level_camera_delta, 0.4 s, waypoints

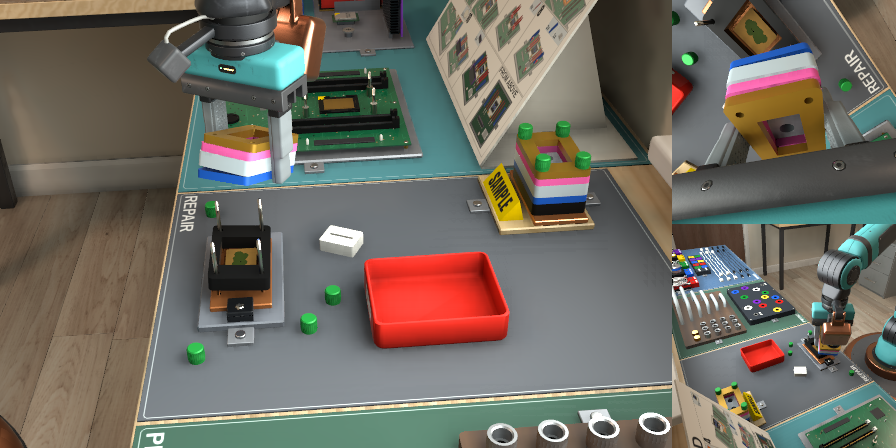R -97 404 737, -1 100 -1, -89 0 45, 58. Camera 506, -2 55 84, 100 3 0

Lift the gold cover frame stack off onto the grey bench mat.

R512532578501597499490
